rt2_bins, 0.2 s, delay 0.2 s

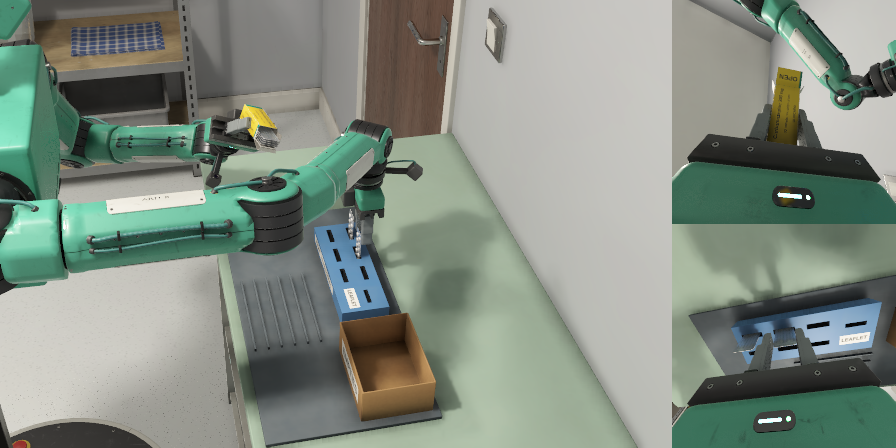R 692 60 98, 0 2 -100, 2 -100 -2, 34. L 503 142 307, 37 -71 59, 90 13 -41, 36. Base. Camera 352 -1312 1214, 16 77 -61, 98 -19 2

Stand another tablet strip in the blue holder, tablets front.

0 128 128 128 128 128 128 154 128 128 128 128 128 128 183 128 128 128
